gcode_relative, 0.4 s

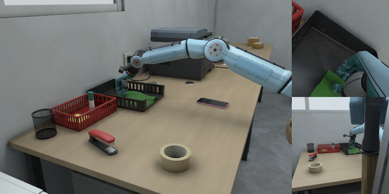R 1143 -84 27, 1 0 -100, 98 -19 1, 12, tips 16 32 125, 21 59 126, 4 59 126, -12 59 122, -27 61 109. Camera 422 1000 483, 44 -83 -35, -89 -46 -2

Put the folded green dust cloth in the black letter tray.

G91 G1 X-0.5 Y-0.2 Z0.4 A0.0 B0.0 C0.0 S0.0
M100 (thumb) 0.9 9.7 -3.8
M100 (index) -1.0 -7.9 -2.9
M100 (middle) 0.0 -5.3 -2.0
M100 (ring) 0.0 -9.0 0.1
M100 (little) -0.8 -9.1 0.0
